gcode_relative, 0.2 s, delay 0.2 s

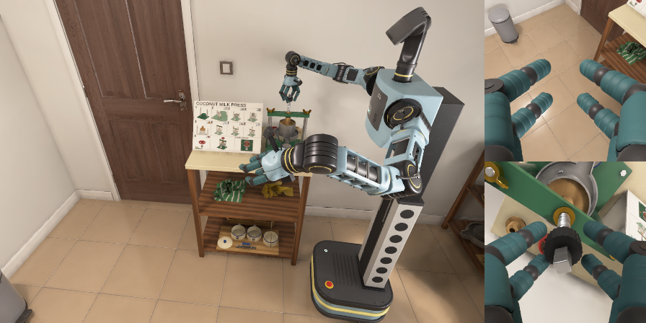R 463 -406 316, -1 0 -100, 79 62 0, 32, tips 18 -24 131, 19 24 131, -19 24 131, -19 -24 132. L 550 535 476, 70 -44 -56, -53 -85 0, 25, tips 19 20 131, 19 -21 131, -19 -21 131, -19 20 131. Base. Camera 474 1133 907, 14 -82 -56, -99 -17 0

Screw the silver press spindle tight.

T1 G91 G1 X-1.4 Y-0.1 Z0.9 A0.4 B-0.3 C22.5 S31.2
T2 G91 G1 X0.0 Y0.0 Z0.0 A0.0 B0.0 C0.0 S24.3
